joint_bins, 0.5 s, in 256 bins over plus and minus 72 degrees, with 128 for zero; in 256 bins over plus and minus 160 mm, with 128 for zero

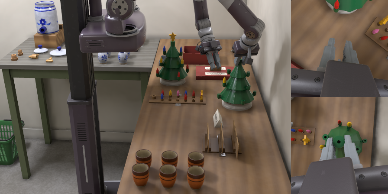R joints 3 58 22 59 -135 -57 50, 553 -86 208, -5 59 -80, 99 11 1, 21. L joints 7 58 27 85 -89 -38 16, 486 103 117, 22 -60 -77, -94 -35 0, 20. Torso joints 916. Base. Camera 152 -1692 805, 0 91 -42, 100 -1 -3

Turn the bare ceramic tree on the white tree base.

128 115 138 142 144 145 130 0 128 128 128 128 128 128 128 55 128 128 128 128
